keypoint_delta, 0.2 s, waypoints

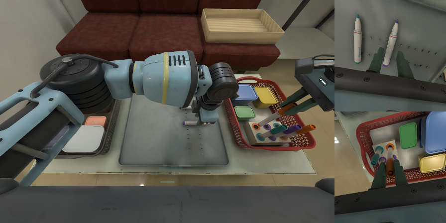R 360 282 174, 1 100 -1, -1 1 100, 18. L 130 413 203, 0 100 1, 1 1 -100, 30. Base. Head 0 60. Camera 469, 0 87 50, 100 0 0

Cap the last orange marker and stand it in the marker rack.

R504503498497501519497501484 L497515501500500499500500499 B500500500 E500500
